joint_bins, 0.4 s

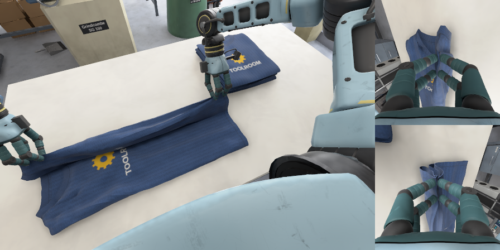R joints -64 140 41 84 -52 88 26, 433 -288 100, -46 0 -89, -89 0 46, 1, tips 19 -10 129, 19 8 129, -19 10 130, -19 -7 129. L joints 96 52 -108 83 -71 101 30, 435 307 99, -46 0 -89, 89 0 -46, 1, tips 19 11 129, 19 -6 128, -19 -9 129, -19 7 128. Torso joints 678. Base. Camera 117 -27 542, 47 -21 -86, -40 -92 0

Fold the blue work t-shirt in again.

122 131 128 122 123 113 126 0 128 128 128 128 128 128 128 128 128 128 128 128 123 124 129 121 121 114 125 0 128 128 128 128 128 128 128 128 128 128 128 128 128 128 128 128
